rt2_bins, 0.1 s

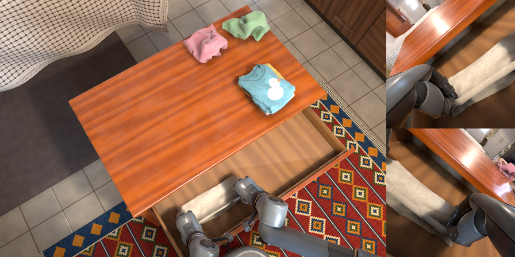R 404 -158 690, -3 -1 -100, 100 3 -3, 0, tips 15 46 121, 24 54 124, 6 56 124, -13 50 121. L 403 47 692, -2 0 -100, -100 -3 2, 0, tips 15 -46 120, 24 -56 125, 6 -56 124, -13 -51 121. Base. Camera 324 74 1834, 32 -17 -93, -50 -87 -1

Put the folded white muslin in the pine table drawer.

0 126 128 126 128 132 128 255 128 128 128 128 128 128 128 128 128 128 128 128 127 128 126 128 131 128 255 128 128 128 128 128 128 128 128 128 128 128 128 128 128 128
